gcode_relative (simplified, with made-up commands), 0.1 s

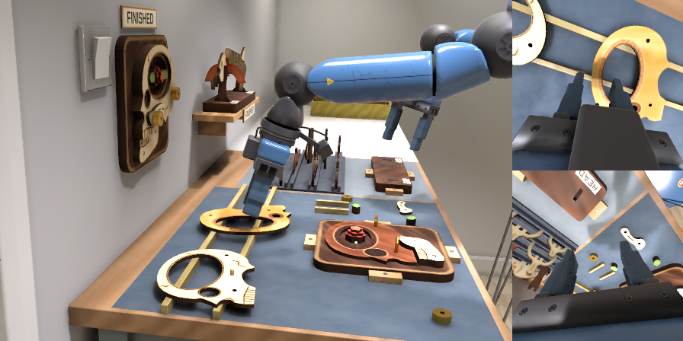R 325 -158 135, 26 6 -97, -79 58 -17, 62. L 604 182 69, 30 5 -95, 16 -99 0, 40. Camera 454 1082 371, 15 -95 -25, -99 -17 3

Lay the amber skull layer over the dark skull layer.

T2 G91 G1 X3.2 Y0.6 Z-1.6 A0.2 B0.0 C0.3 S39.8
